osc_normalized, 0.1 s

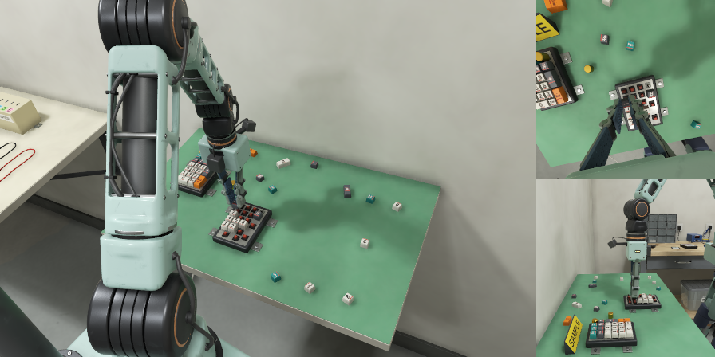R 445 219 68, 1 0 -100, 13 -99 0, 16. Base. Camera -105 -338 847, 57 46 -69, 55 -83 -10

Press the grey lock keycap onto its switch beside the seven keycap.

[0.000, 0.000, 0.000, 0.000, 0.000, 0.000, 0.81, 0.000, 0.000, 0.000]
